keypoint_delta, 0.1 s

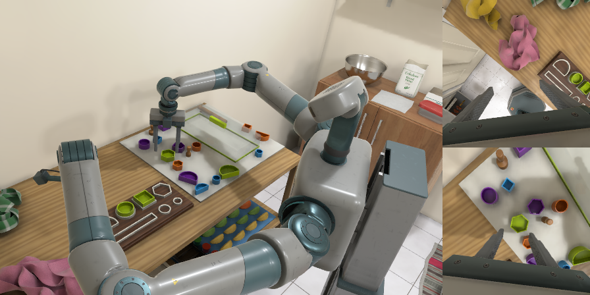R -112 948 1302, 0 100 0, 100 0 6, 70. L -239 797 679, 1 100 0, -13 0 99, 128. Base. Camera 1023, 6 58 81, 99 -11 0

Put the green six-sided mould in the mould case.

R506504525498500509499500494 L500500500 B500500500
